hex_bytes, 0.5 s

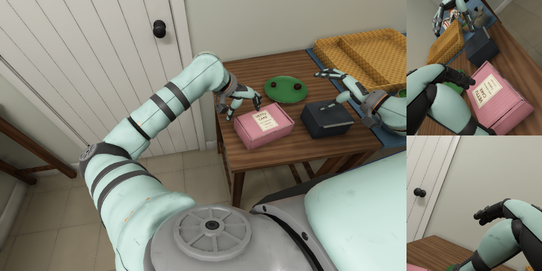R 308 427 458, -65 61 46, -9 -65 75, 81, tips 12 -10 103, 18 89 104, 3 89 105. L 79 446 410, 2 100 1, -93 2 -38, 81, tips 13 10 103, 18 -86 105, 4 -90 105. Base. Camera 614, -8 80 60, 100 9 0

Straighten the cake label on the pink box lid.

done
